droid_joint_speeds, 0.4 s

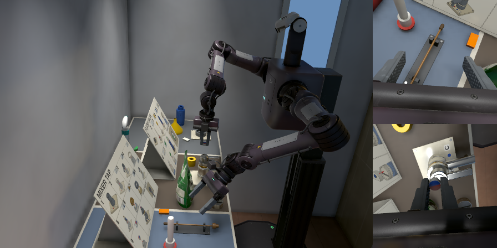R joints 110 -3 -109 91 -69 19 105, 412 82 191, 0 0 -100, -98 19 0, 17. L joints 23 95 -63 125 -10 -46 -66, 444 416 107, 66 26 -70, 37 -93 0, 90. Torso joints 761. Base. Camera 501 1371 860, 0 -91 -41, -100 -2 4

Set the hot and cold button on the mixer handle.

[-0.15, -0.17, -0.07, -0.18, 0.06, -0.09, 0.05, 0.88, 0.00, 0.00, 0.00, 0.00, 0.00, 0.00, 0.00, 0.18, 0.000, 0.000, 0.000, 0.000]
